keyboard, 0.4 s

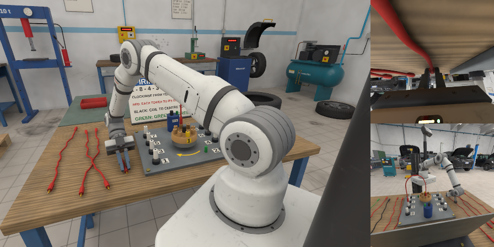R -234 460 613, 35 61 -71, 90 0 44, 13. Base. Camera 475, 0 40 91, 100 0 0

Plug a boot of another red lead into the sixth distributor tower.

> a1 r14 x13
